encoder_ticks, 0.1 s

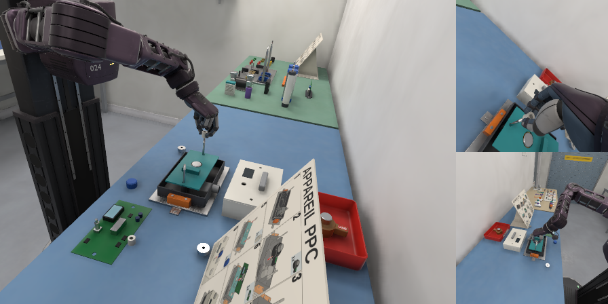R joints 102 23 -113 118 52 -69 96, 475 13 993, 0 0 -100, 98 18 0, 7, tips 13 28 104, 20 46 105, 4 49 105, -8 35 47, -18 35 43. Torso joints 702. Base. Camera 806 -632 1358, -31 80 -50, 90 42 11
3206,2314,768,3387,2638,1264,3144,7,13,28,104,20,46,105,4,49,105,-8,35,47,-18,35,43,702,0,0,2048

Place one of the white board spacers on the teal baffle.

3211,2313,764,3386,2642,1268,3144,0,13,40,100,19,42,103,4,41,102,-9,35,47,-18,35,43,701,0,0,2048
